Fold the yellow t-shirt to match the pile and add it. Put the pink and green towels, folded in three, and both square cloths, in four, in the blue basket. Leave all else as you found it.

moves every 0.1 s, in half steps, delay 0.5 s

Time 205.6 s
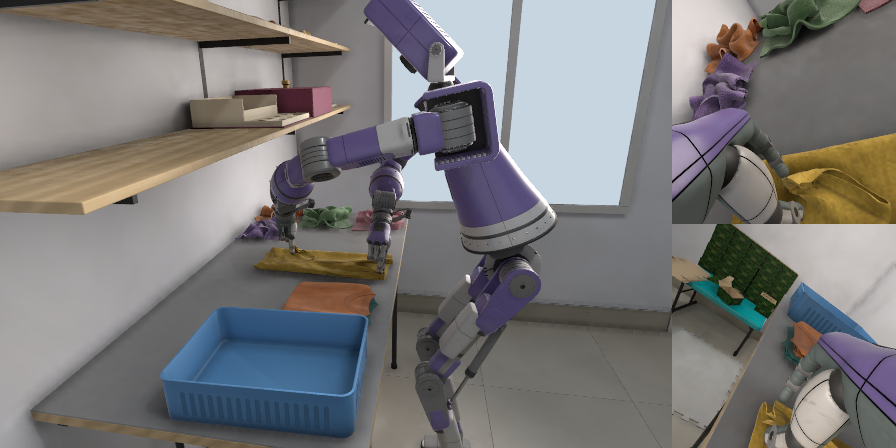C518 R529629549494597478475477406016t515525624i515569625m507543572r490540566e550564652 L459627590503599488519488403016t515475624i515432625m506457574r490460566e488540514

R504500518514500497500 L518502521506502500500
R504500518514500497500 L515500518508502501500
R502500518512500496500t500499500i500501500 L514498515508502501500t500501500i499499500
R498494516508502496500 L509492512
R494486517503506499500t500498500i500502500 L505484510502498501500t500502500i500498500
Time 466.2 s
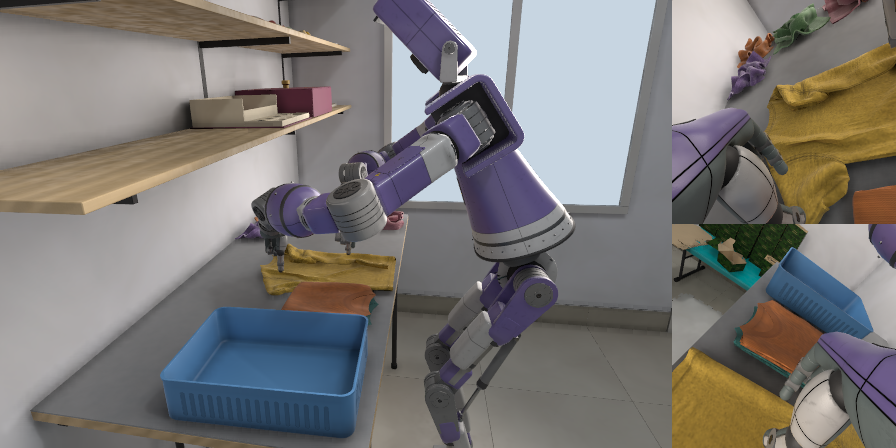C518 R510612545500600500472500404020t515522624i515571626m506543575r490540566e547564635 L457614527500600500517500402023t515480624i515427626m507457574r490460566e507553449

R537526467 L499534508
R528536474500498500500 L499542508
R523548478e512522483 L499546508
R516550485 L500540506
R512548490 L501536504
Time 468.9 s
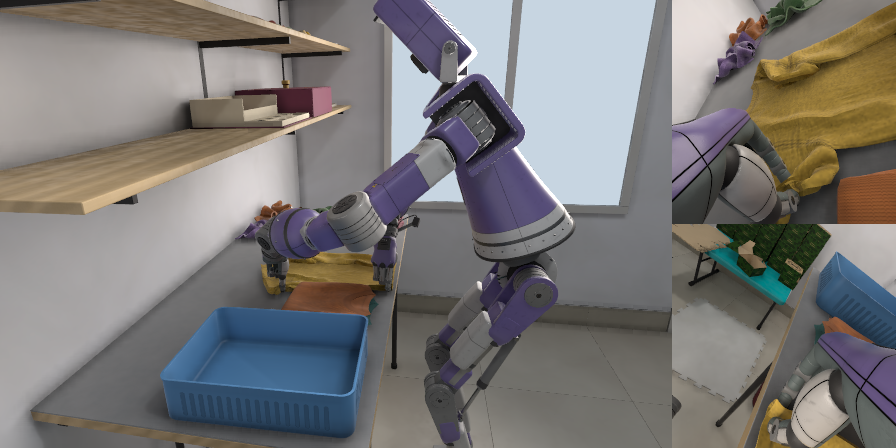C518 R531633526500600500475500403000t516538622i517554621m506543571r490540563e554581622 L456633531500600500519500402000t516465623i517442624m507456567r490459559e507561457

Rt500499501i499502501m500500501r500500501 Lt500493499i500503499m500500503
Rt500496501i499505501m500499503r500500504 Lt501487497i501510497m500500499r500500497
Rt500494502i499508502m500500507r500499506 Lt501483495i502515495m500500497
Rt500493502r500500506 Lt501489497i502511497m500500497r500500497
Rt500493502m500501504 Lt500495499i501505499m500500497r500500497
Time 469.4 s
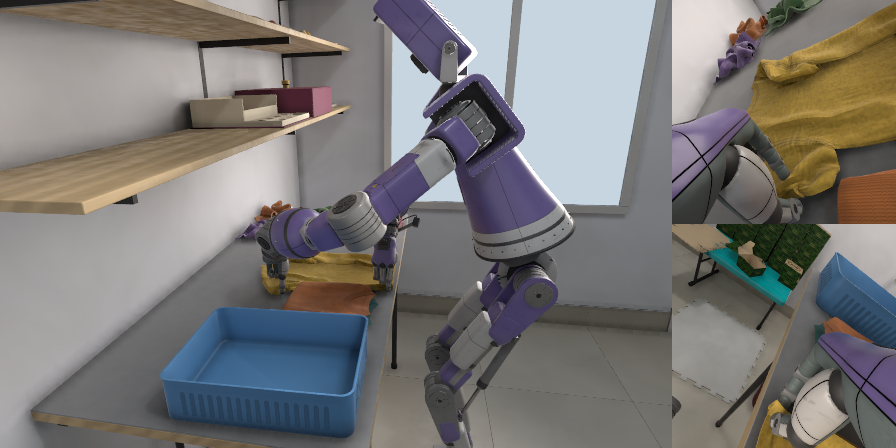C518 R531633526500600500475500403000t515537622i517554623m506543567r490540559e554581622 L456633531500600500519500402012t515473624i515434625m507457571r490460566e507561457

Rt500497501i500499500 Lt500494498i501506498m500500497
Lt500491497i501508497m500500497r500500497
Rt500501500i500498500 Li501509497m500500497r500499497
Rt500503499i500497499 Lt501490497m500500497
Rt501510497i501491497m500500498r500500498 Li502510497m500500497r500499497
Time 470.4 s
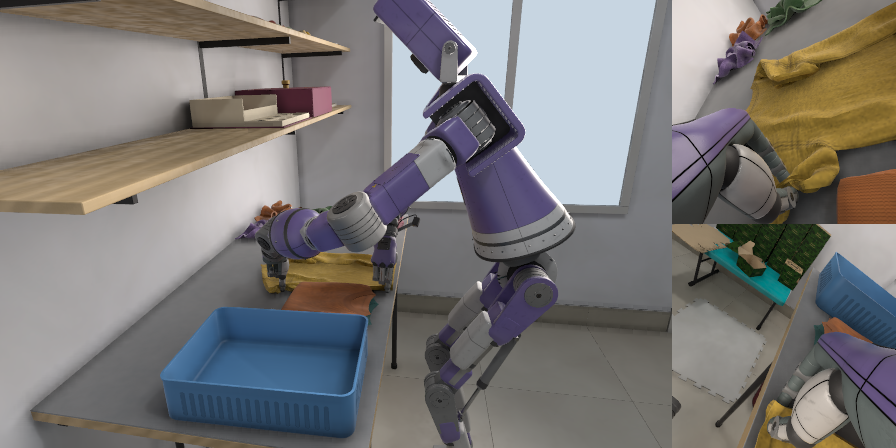C518 R531632526500600500475500403002t515535624i516559625m507544574r490540566e554581622 L457633531500600500519500402000t516460622i516444623m507456565r490459558e507562457

Ri502489496m500500497r500500497
Rm500500497
R500500500t501512496m500500497r500501497 L500500500
R500494500497500501500m500500497 L499488502497502501500
R502488501495500502500t501513495m500500497r500501498 L501474504493506502500
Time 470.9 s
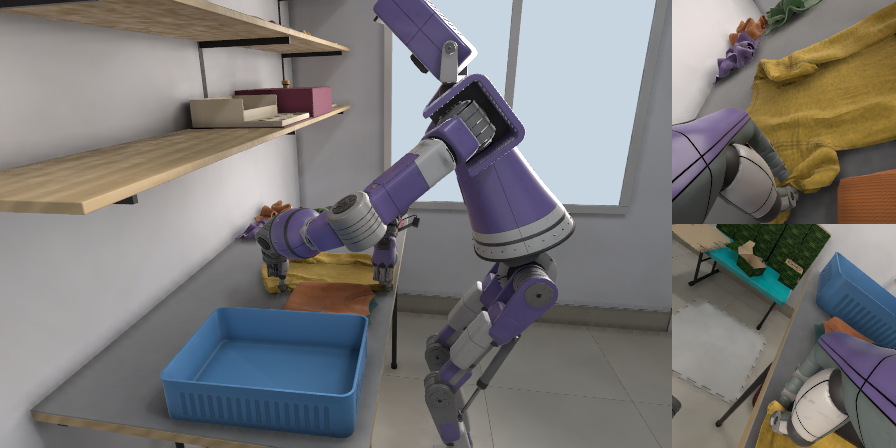C518 R531633526500600500475500403000t516539623i517555624m507544569r490540561e554581622 L456633531500600500519500402000t516460623i517444624m507455563r490457556e507562457

R501482503493500502500m500501498r500501498 L500464506491510501500
R501480504493500502500 L503462510491512501500
R502480507493500502500r500501499 L505460517490512503500
R502480511493500502500 L505458521489512502500
R503478514493500502500 L507454528489514502500
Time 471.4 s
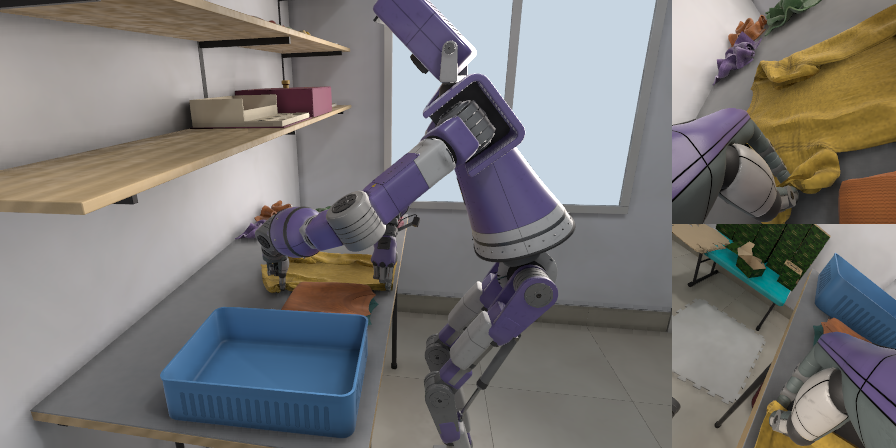C518 R531631526499600498475498403000t516540623i517555624m507544564r490541557e555581623 L456630531499600498517498402000t516460623i517444624m507455563r490456555e507560457

R505480517491500501500 L509456535487516502500
R506482519491500501500 L511460540487516502500
R505482521490500503500 L512464545489514502500
R503488514 L508478531493508502500
hold
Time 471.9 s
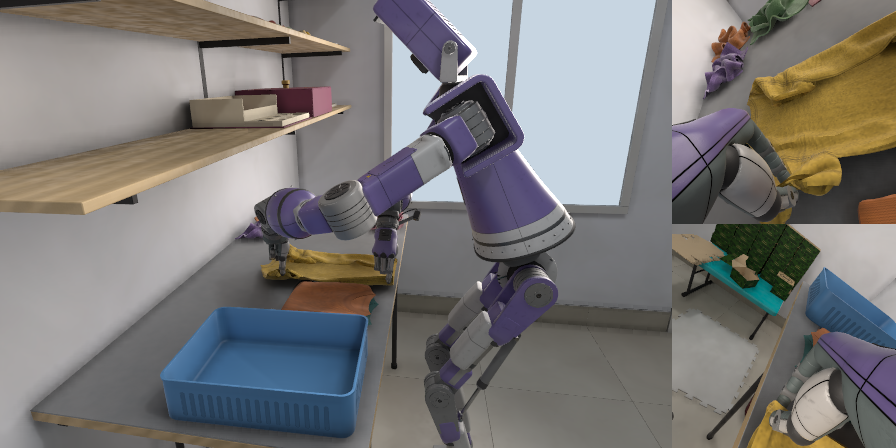C518 R532626529498600492475492404000t516540623i517555624m507545563r490543556e557578628 L458619536496599489506489401000t516460623i517444624m507455563r490456555e502555460

hold
hold
hold
hold
hold
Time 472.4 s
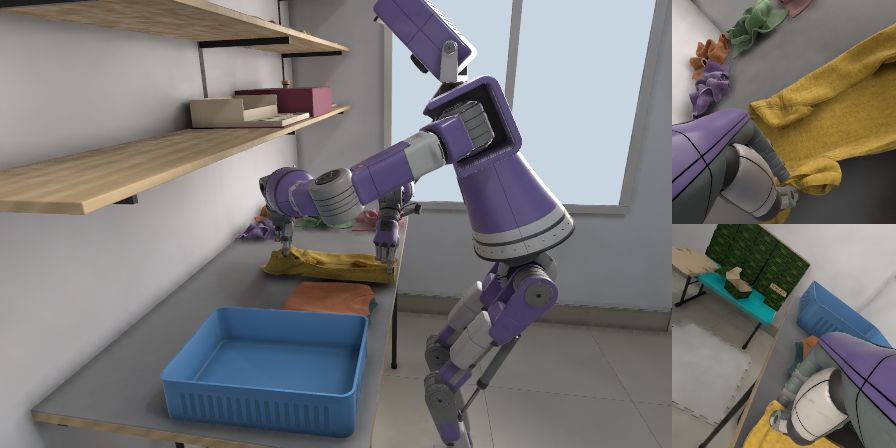C518 R533622532496599486475485404000t516540623i517555624m507545563r490543556e561575633 L460612544493598481497480402000t516460623i517444624m507455563r490456555e498551467

R502496513496500501500 L508490524496506501500
R506492525493500502500 L516480550492510504500e481484542
R507492534490500503500 L519478566492512506500e480482555
R507496534490500503500 L520484569494512506500e485488559
R508498532490500503500 L519492566494512506500
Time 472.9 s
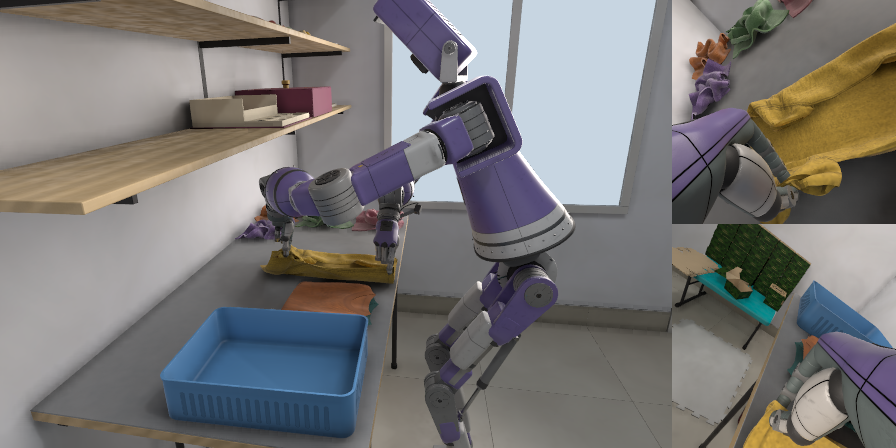C518 R533622532496599486475486404000t516540623i517555624m507545563r490543556e560575633 L460612543493598481497481402000t516460623i517444624m507455563r490456555e498551467

R508502531489500502500 L519502566493512508500
R508506532489500502500 L519510566491512507500
R508508531491500501500 L516514561493512508500
R508512526491500501500 L515522554493512508500
R506516524490500503500 L514528550494510506500
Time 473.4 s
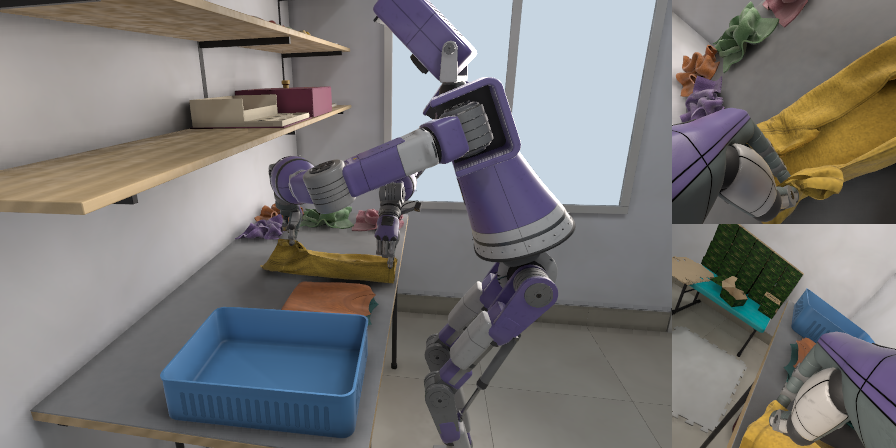C518 R534621540494597478475478406000t516540623i517555624m507545563r490543556e567568642 L464608559487596475488474404000t516460623i517444624m507455563r490456555e494548481

R505516521490500503500 L512532543494510506500
R504518518491500501500 L512534536493512508500
R504518512491500501500 L511534529493512508500
R502518511493500502500 L508536524492512506500
R502518507493500502500 L505534517494512506500
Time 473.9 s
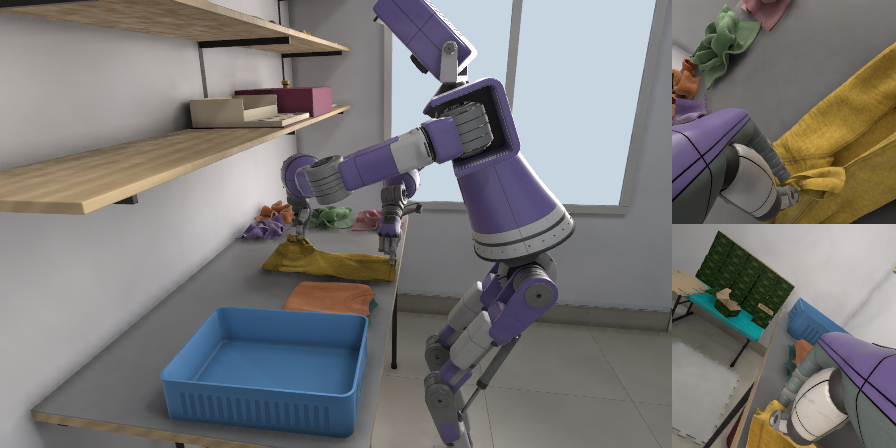C518 R536623547492595469476468408000t516540623i517555624m507545563r490543556e572561648 L468612574478593470480466408000t516460623i517444624m507455563r490456555e495549498

R500518506495500502500 L504534512493512508500
R501516504496500501500e455480495 L504530506493510508500
R501512503496500501500e466486494 L503524503494510506500
R501508503e480494495 L502514501496508505500
Re494498498
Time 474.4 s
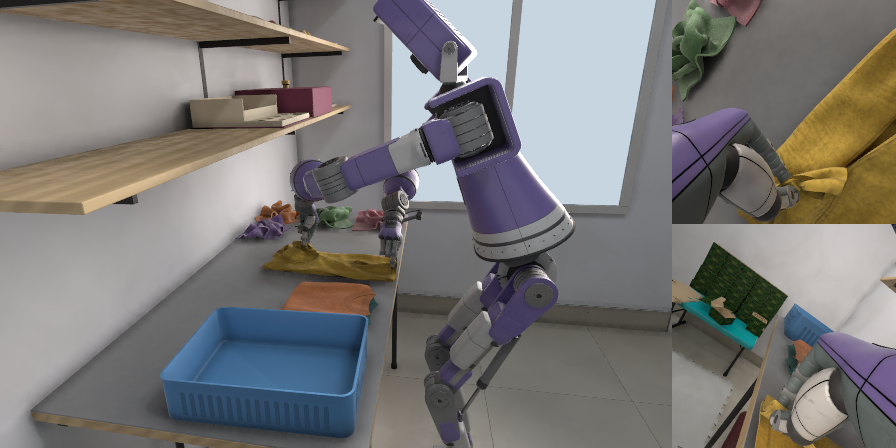C518 R537628550490592462476461411000t516540623i517555624m507545563r490543556e566555650 L470621582469589467472458414000t517460623i517444624m507455563r490456555e498552510

L500500500500500500500i502511496
hold
hold
L499506497t500488495
L499508496i501512496
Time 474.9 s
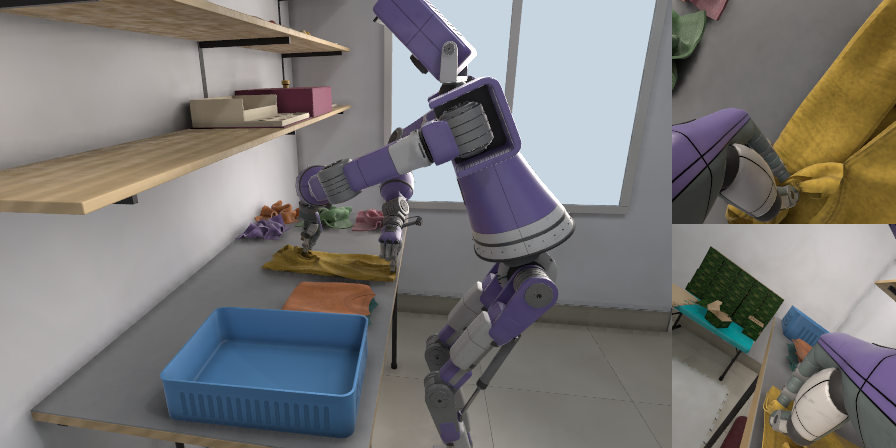C518 R537631551489591459477458412000t516540623i517555624m507545563r490543556e559552649 L470627582462586465468452418000t517460623i517444624m507455563r490456555e500554513

R500498500 L499506496
R501496503 Li502511496
R501496503t500508497i500492497m500500502r500499502 Lt499492497i501507497m500500502r500501502
R501496503t499498500i499500500m500499507r500498506 L500498500t499501500i500499500m499501507r500501505
R501496503t499490501i498508501m500499506r500499507 Lt498510501i498491501r500503507
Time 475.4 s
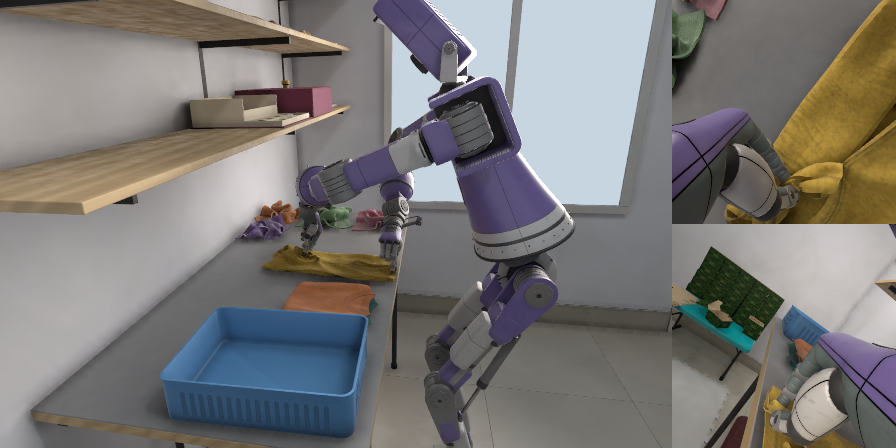C518 R537631551489591459477458412000t516540623i517555624m507545563r490543556e559552649 L470627582462586465469453418000t517460623i517444624m507455563r490456555e501554513

R501496503t500491502i499507502m499499508r500500507 L498498499t499508502i499493502m499500508r500501506
R501498503t500488501i499511501r500499505 Lt499512501i499489501r500501505
R501496504t500496501i500504501 L500496500t500504500i500496500m500501503r500501504
R501484509504502499500t500495500i500505500m500500502 L501482503506498496500t500506500i500494500m500500502e490488488
R500472513507502498500t500499500i500502500 L503466503512496491500t500501500i499498500
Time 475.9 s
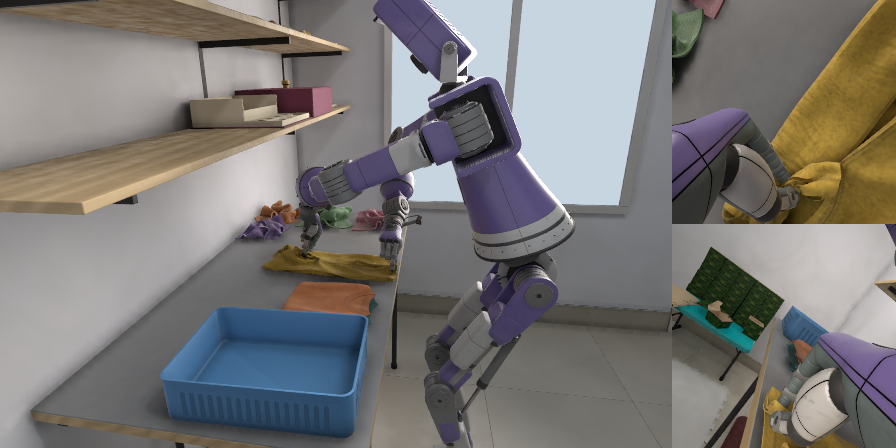C518 R538629552489591459477458412000t515537623i516557624m507544568r490541561e559551650 L470627582462586465468453418000t516463623i516442624m506457568r490458560e500554513

R503462516510502497500t500497500i500504500 L507454505517496489500t500504500i499496500
R500458519510502497500t500499500i499501500 L506450506517494489500t500502500
R500462523511504498500t500497500i499503500 L502456505516494491500t500504500i500497500
R496464524511504498500 L501462503514494490500
R493468531511510498500t500497500 L496468492515490493500i500498500
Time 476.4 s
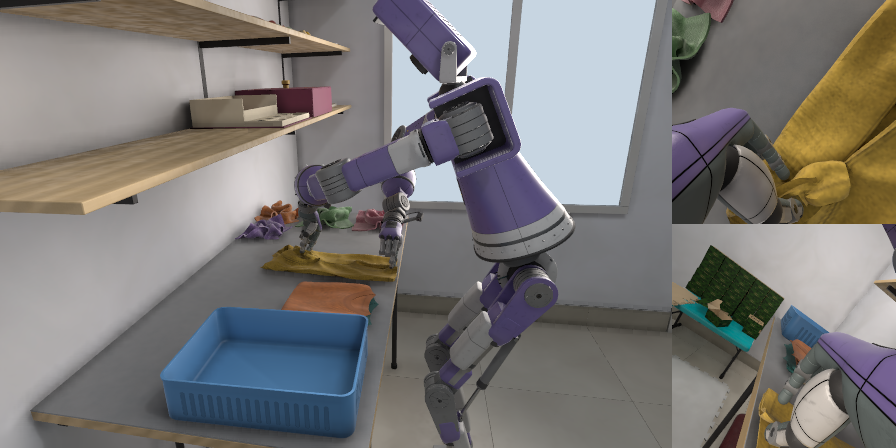C518 R538626553490592462476460411013t515527625i516567626m506543574r490540566e564550652 L470624582465588468468457416015t515474624i515432625m506456574r490460566e499552511

R483470536509514499500 L493474485515486495500
R471474545509516499500i500501500 L487478472514484497500t500501500
R457474555511518500500t500499500i500502500 L481478459513482498500i500499500
R446474561511518500500t500499500 L474482448513482498500
R437474569511518500500t500498500 L470482441513482498500t500501500i500499500e498496427
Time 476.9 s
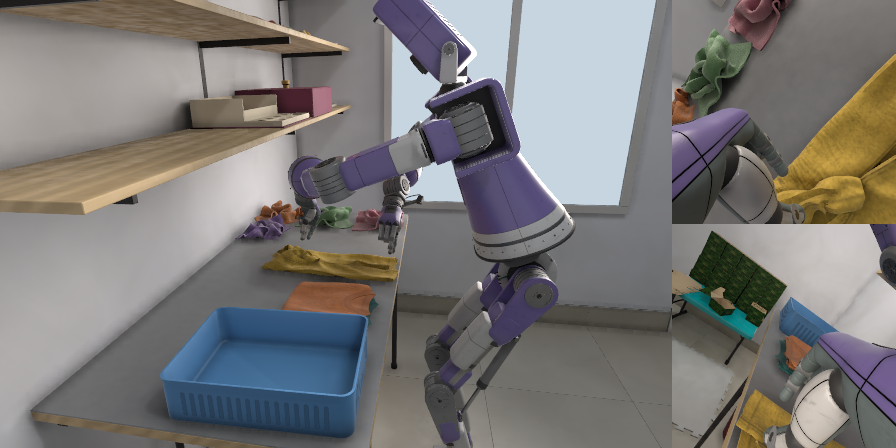C518 R537616560490596472471470409018t515524624i515570626m506543574r490540566e577546656 L471613583474595480471473408020t515478624i515429625m506456574r490460566e496551502

R431478573511518500500i500501500 L470484436511482498500
R431480573511518500500i500501500 L468486435511482498500t500501500i500499500
R429480572511518500500 L467488433514482497500
R430480571511516500500t500499500i500501500 L467486433513482498500i500499500
R434484566511516500500 L469488438513482498500t500501500
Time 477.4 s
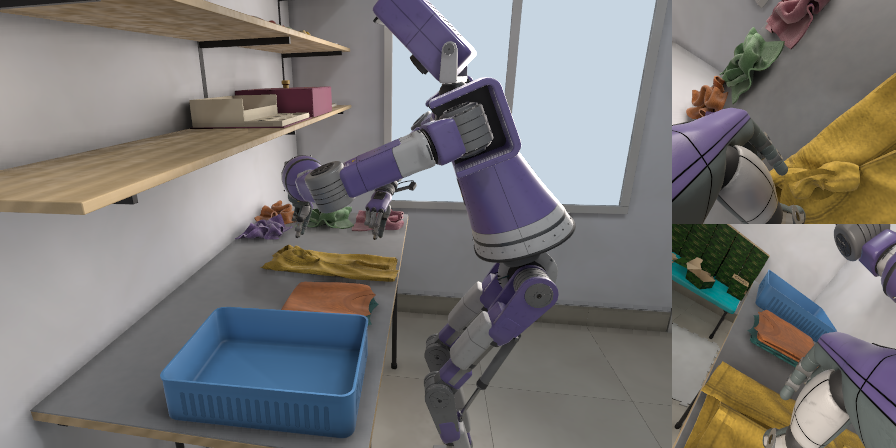C518 R525609576487598483456479413021t515522624i515572626m506543574r490540566e582538659 L466607572479597489486485402022t515479624i515428625m506456574r490460566e494551485

R441486559511518500500t500498500i500501500 L473490444513482498500
R452488546511518500500t500499500 L478492454513482498500t500501500
R463488538511516500500 L483494464511484498500
R480492520508510501500 L490496480507490498500
R493498508
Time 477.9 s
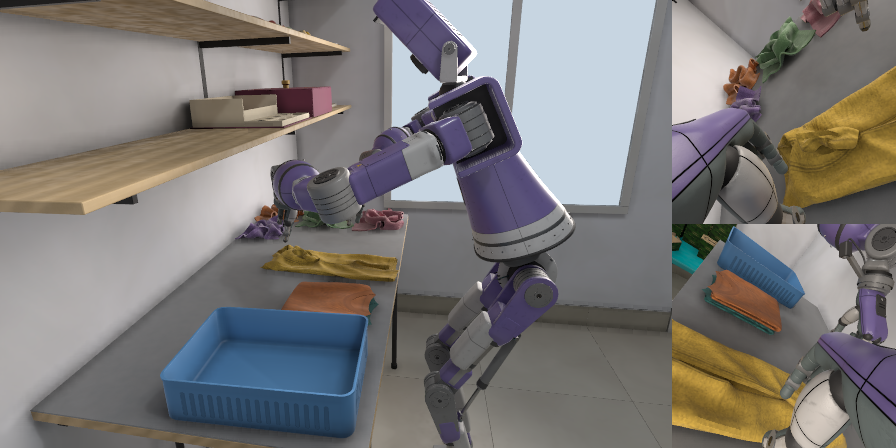C518 R507604595486599494443487419023t515520624i515573626m506543574r490540566e581534660 L458603555482598497502498400023t515479624i515426625m506456574r490460566e498551467

hold
hold
hold
hold
R501502498
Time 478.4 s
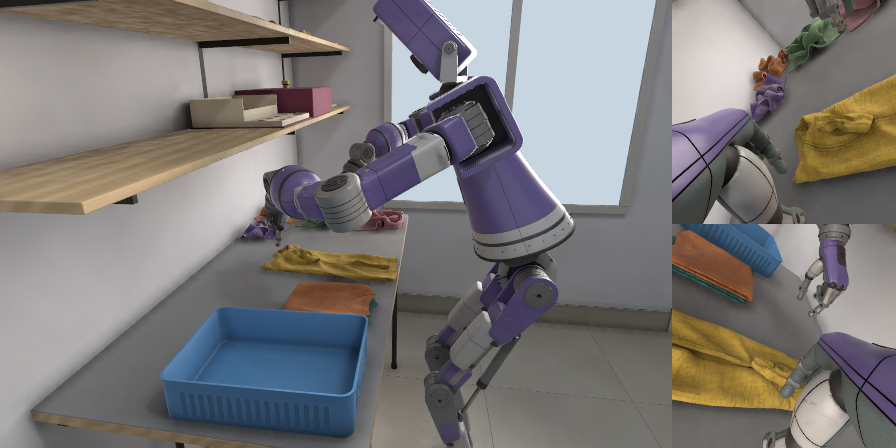C518 R498602603486599503434493425024t515520624i515574626m506543574r490540566e579534659 L454602547483599503514506401024t515480624i515426625m506456574r490460566e501552458

hold
hold
R501500498
hold
hold
R475508499499512497500 L493508513501486496500
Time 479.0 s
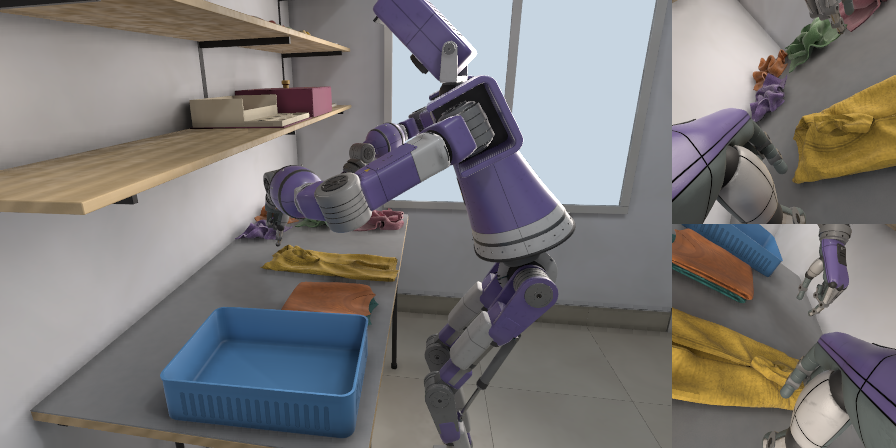C518 R498602603486599503434493425024t515520624i515574626m506543574r490540566e579534659 L454602548483598503514506401024t515480624i515426625m506456574r490460566e501552459

R448516498496524494500 L485516524503470492500e491504524
R427522497496528494500e436524483 L480522533501464492500
R418522498498528495500e431522480 L478520537500464494500
R410522497498530495500 L479526541501464492500
R408524497498528495500 L476526543503466492500
R408528497498528495500 L474526544503466492500
R410528497498528495500 L474528542502466494500
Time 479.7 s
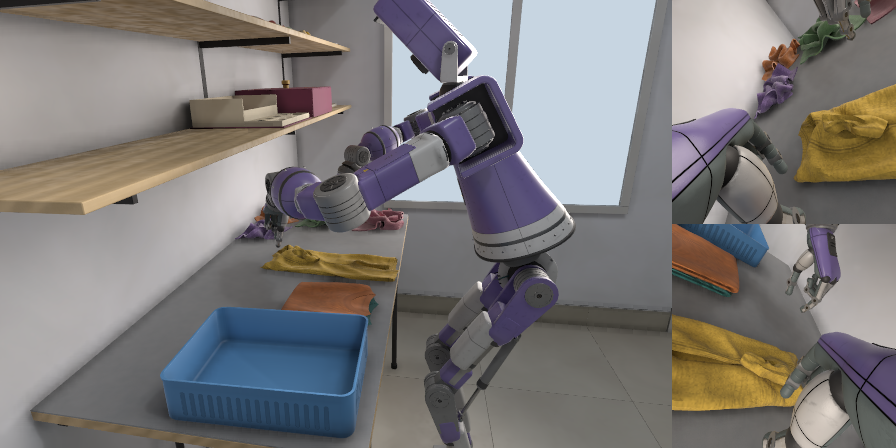C518 R492604603489599502426494433024t515520624i515574626m506543574r490540566e574536658 L452604551486599502527506404024t515480624i515426625m506456574r490460566e500553461

R416528498497528497500 L478530539500464494500
R424530498497530497500t501501500i500499500 L479530535500464494500t501499500
R441530498499530496500 L482530527502464494500
R456530497499528496500t500501500e462516465 L484530522502468494500
R471532498499516497500 L488532517501480496500
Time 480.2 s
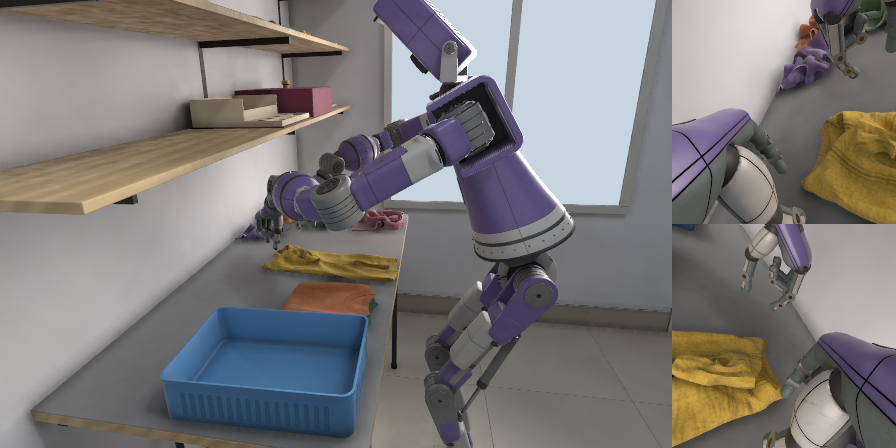C518 R465612602496600501410497457024t515520624i515574626m506543574r490540566e551545648 L445612563494600500559504420024t515480624i515426625m506456574r490460566e498558478

R479534499 L490534511
R485536499 L490536509
R490536499 L491536507
R492532499 L494532506
R494528500 L497528503
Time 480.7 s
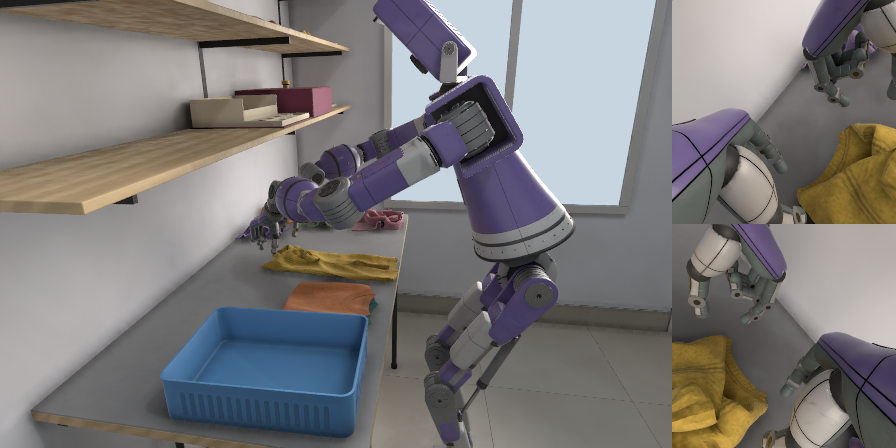C518 R452619601501600500402501478023t515520624i515573626m506543574r490540566e540550639 L441619570500600500579500439023t515479624i515426625m506456574r490460566e499561490

R498526499 L499524502
R500520500 L499520502
R500514500 L499516502
R500510500 L500512500
R500506500
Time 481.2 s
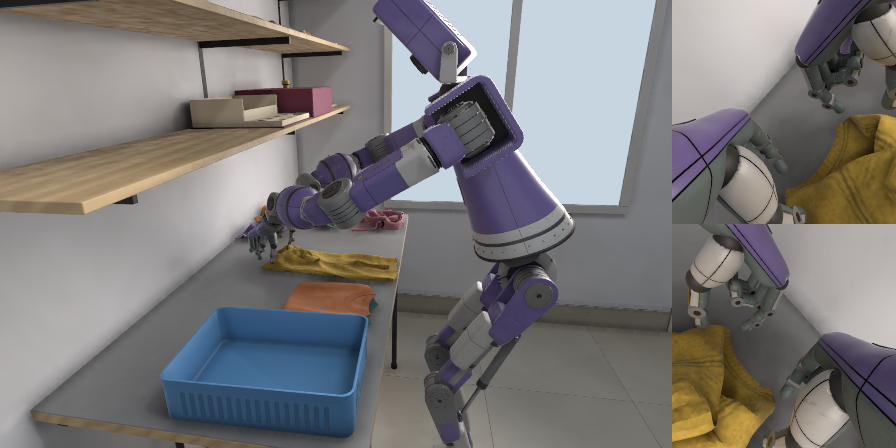C518 R448629600501600499402501479023t515521624i515573626m506543574r490540566e536555632 L439629572500600500580500440023t515479624i515426625m506456574r490460566e502564498

hold
Lt499501500
Rt500502500i500498500 Lt499498500i499502500
Rt500505499i500495499m500500499 Lt500497500i500502500
Rt501511498i501488498m500500497r500501498 Lt501491499i501508499m500500498r500500498
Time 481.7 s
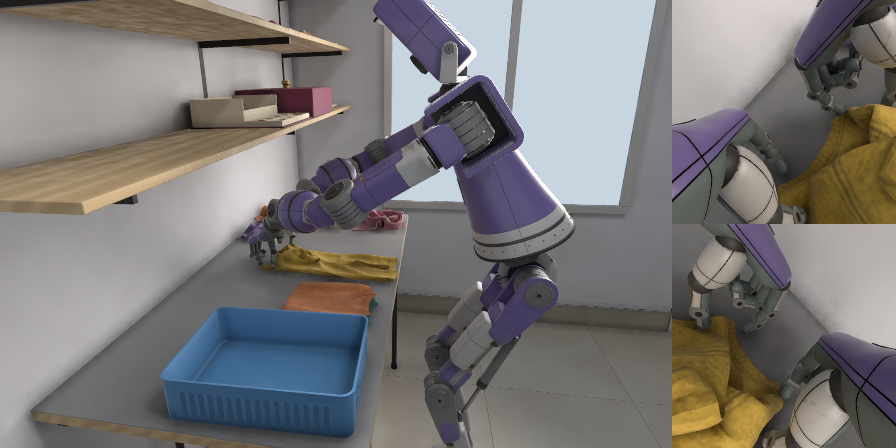C518 R448633600501600499402501479023t515521624i515573626m506543574r490540566e536557631 L439632572500600500580500440023t515479624i515426625m506456574r490460566e503565500

Rt501517496i502482496m500500497r500500497 Lt500499500i500501500m501500500r500499500
Rt500497501i500503501m500500501r500500501 Lt500492499i500507499m500500499r500500499
Ri499509502 Lt499500500i499498500m500500501r500500501
Rt499490502r500500502
Lt500501500i500497501
Rt500499500i499503500
hold
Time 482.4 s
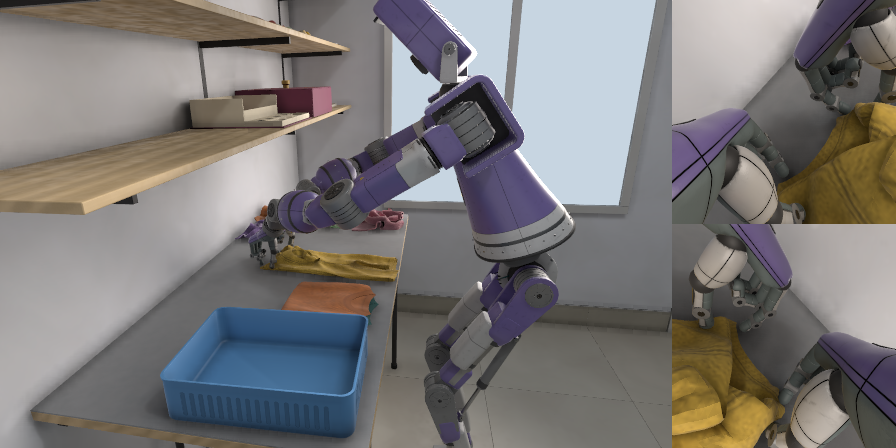C518 R448633600501600499402501479003t516534622i517559623m506543572r490540564e536557631 L439632572500600500580500440018t515477624i516430625m507456573r490460565e503565500

Rt500501500i499500500 Lt500498500i500503500
Rt500507499i500494499r500500499 Lt500497500i500504499
Rt501513497i501487497m500500497r500500497 Lt501491499i501509498m500500498r500500498
Rt502518495i503482495 Lt500499500i500502500m500500501r499500500
Rt500497501i500503501m500500501r500500501 L500504500t500492499i500506499m500500499r500500499
Lt501486497i501512497m500500497r500500497
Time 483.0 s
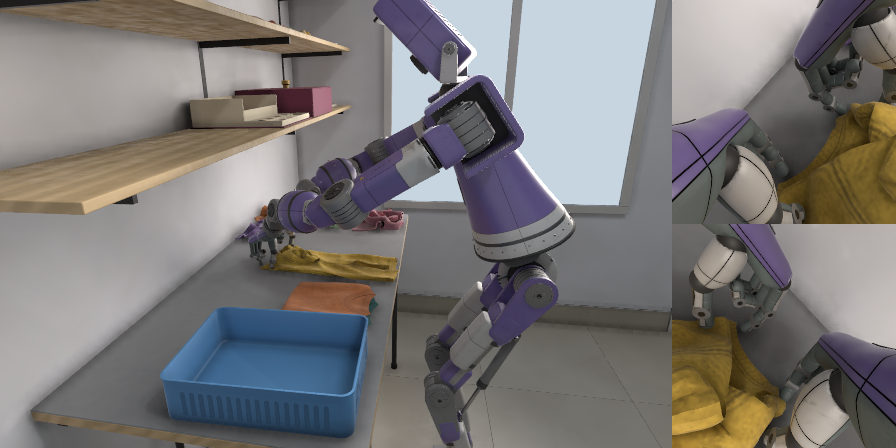C518 R448633600501600499402501479019t515523624i515571625m506543574r490540566e536557631 L439632572500600500580500440019t515477624i515429626m506456574r490460566e503565500

Rt499491503i498508503 Lt501483495i502515495
Rt500503499i500495499m500501500 Lt501484495i502512496m500500497r500500497
R500502500t501513497i501487497m500500497r500500497 Lt501491497i501506498m500500497r500500497
Rt500500501i500501500m500500501r500500501 Lt500497500i500501501m500500497
Rt499497501i499504501m500500501r500500501 Lt501492498i501506498m500500497r500499497
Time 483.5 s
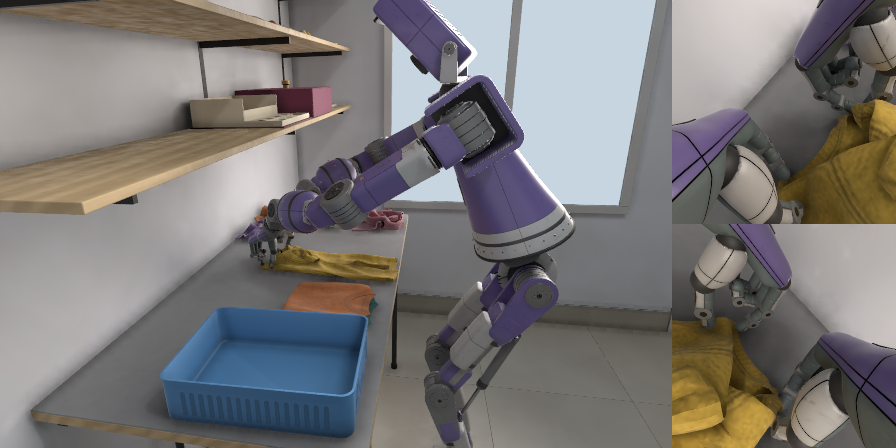C518 R448633600501600500402501479003t516534622i516561624m506543573r490540565e536557631 L439632572500600500580500440012t515473624i516437624m506457573r490460565e503565500

Rt500501500i500499500m500500501r500500501 Lt501490497i501508497m500500497r500499497
Rt501512496i502488496m500500497r500500497 Lt501493498i501506498m500500497
Rt502516495i503484495 Lt500497500i500502500m500500497r500499498
Rt501513496i502488496m500500497r500500497 Lt501491498i501507498m500499498
Rm500500497r500500497 Lt501489496i501510496r500499499
